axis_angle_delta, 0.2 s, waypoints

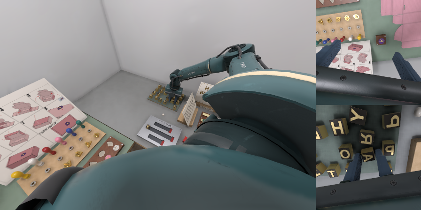R 419 -480 31, 0 0 -100, -89 -45 0, 30. L 433 392 400, 0 0 -100, 0 100 0, 110. Base. Head -41 49. Camera 88 -51 592, 49 -43 -75, -66 -75 0

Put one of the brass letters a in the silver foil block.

right position: 0.0 0.0 0.0; rotation: -0.35 -0.04 0.94 0.1; gripper: 0.0
left position: 0.0 0.0 0.0
base: 0.0 0.0 0.0
